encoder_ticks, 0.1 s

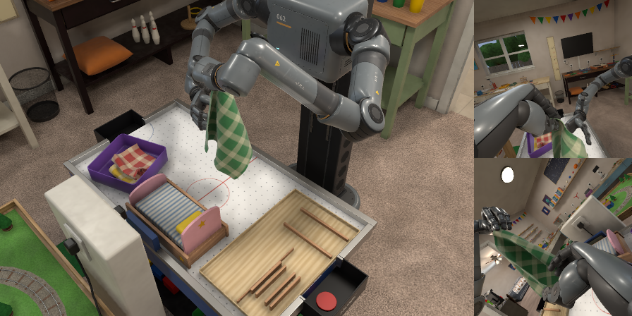R joints -5 61 -20 133 130 -15 14, 438 -56 242, -9 100 1, 100 9 -1, 32, tips 17 22 123, 26 71 125, 6 71 124, -15 71 121. L joints 61 43 -20 96 119 -87 -8, 506 22 432, -42 -35 -84, -18 94 -30, 0, tips 14 -41 124, 24 -52 125, 6 -52 125, -13 -48 121. Torso joints 631. Base. Camera 1137 750 1070, -50 -52 -69, -70 72 -4
1995,2740,1825,3558,3522,1881,2211,32,17,22,123,26,71,125,6,71,124,-15,71,121,2740,2535,1815,3136,3404,1060,1953,0,14,-41,124,24,-52,125,6,-52,125,-13,-48,121,631,0,0,2048

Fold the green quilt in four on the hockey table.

1996,2741,1822,3560,3520,1886,2212,32,17,22,123,26,72,125,6,71,124,-15,71,121,2740,2535,1815,3136,3404,1060,1953,0,20,-68,112,23,-34,118,6,-44,121,-12,-49,121,631,0,0,2048
